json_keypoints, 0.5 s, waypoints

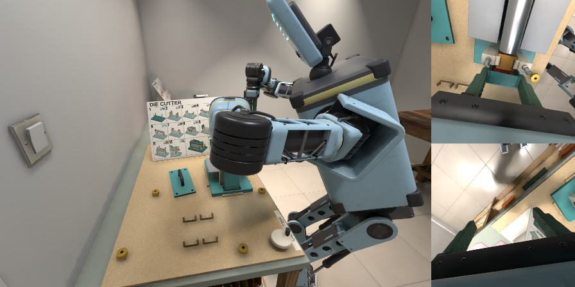R 382 -202 1041, 0 0 -100, 0 100 0, 110. L 368 218 956, 0 0 -100, -87 -49 0, 55. Base. Camera 189 816 1359, 33 -84 -43, -93 -36 -3
{"right": {"points": [382.3, -202.5, 1161.1, 382.3, -267.2, 1041.0, 382.3, -137.2, 1041.3]}, "left": {"points": [367.7, 218.3, 1075.6, 334.8, 199.2, 955.7, 400.3, 236.3, 955.5]}, "base": [0.0, 0.0, 0.000]}

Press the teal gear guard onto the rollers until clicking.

{"right": {"points": [382.7, -202.4, 1161.0, 382.6, -267.2, 1040.9, 382.7, -137.2, 1041.2]}, "left": {"points": [368.8, 218.4, 1076.6, 329.8, 195.8, 956.8, 407.4, 239.9, 956.5]}, "base": [0.1, -0.2, -0.001]}
